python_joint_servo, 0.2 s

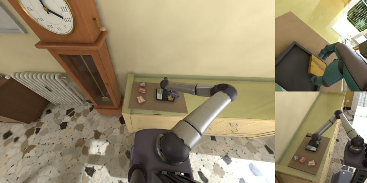R joints 47 76 59 101 75 -87 -35, 511 -149 51, 0 0 -100, 0 -100 0, 59, tips 15 9 125, 24 83 126, 6 82 125, -10 42 56, -22 41 52. Torso joints 847. Base. Camera 16 156 821, 58 3 -82, 5 -100 0
arm.servo_j([0.828, 1.326, 1.034, 1.759, 1.314, -1.515, -0.614])
arm.gripper.move(0.059)
arm.move_thumb(0.015, 0.009, 0.125)
arm.move_index(0.024, 0.083, 0.126)
arm.move_middle(0.006, 0.082, 0.125)
arm.move_ring(-0.010, 0.042, 0.056)
arm.move_little(-0.022, 0.041, 0.052)
torso.move(0.847)
base.move(0.000, 0.000, 0.000)

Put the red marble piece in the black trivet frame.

arm.servo_j([0.827, 1.281, 1.070, 1.790, 1.337, -1.515, -0.660])
arm.gripper.move(0.070)
arm.move_thumb(0.015, 0.005, 0.125)
arm.move_index(0.024, 0.089, 0.126)
arm.move_middle(0.006, 0.089, 0.125)
arm.move_ring(-0.010, 0.040, 0.062)
arm.move_little(-0.022, 0.041, 0.056)
